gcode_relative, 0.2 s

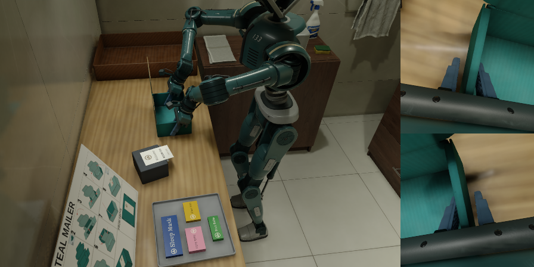R 489 -121 27, 46 3 -88, 6 -100 0, 26. L 472 112 28, 47 4 -88, 7 -100 0, 26. Base. Camera 505 1235 986, -10 -75 -66, -99 13 1

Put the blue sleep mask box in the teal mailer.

T1 G91 G1 X-3.2 Y0.3 Z8.4 A-0.1 B0.6 C0.0 S25.8
T2 G91 G1 X-2.7 Y-0.3 Z7.7 A-0.1 B0.5 C0.0 S26.1
